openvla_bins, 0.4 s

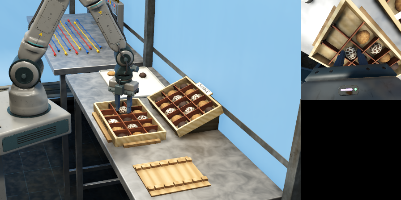R -108 35 1876, -3 91 41, 91 20 -36, 39. Base. Camera 1706, 4 -91 -41

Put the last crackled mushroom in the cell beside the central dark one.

128 135 131 128 128 128 85 128 128 128
